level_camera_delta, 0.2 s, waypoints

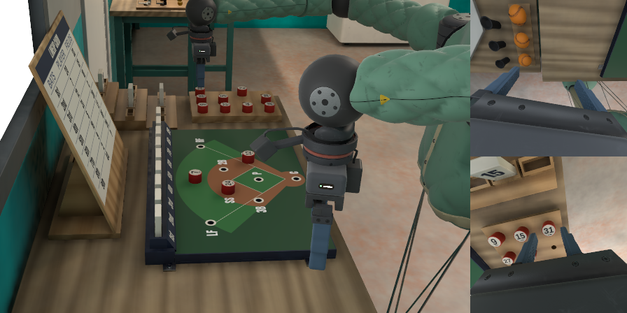R -80 647 1769, 0 100 0, -11 0 99, 46. L 132 476 710, 0 100 0, 13 0 99, 110. Base. Camera 1538, 2 45 89, 100 -4 0

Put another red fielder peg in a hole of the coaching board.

R500528500500500500500 L500500500500500500500 B500500500
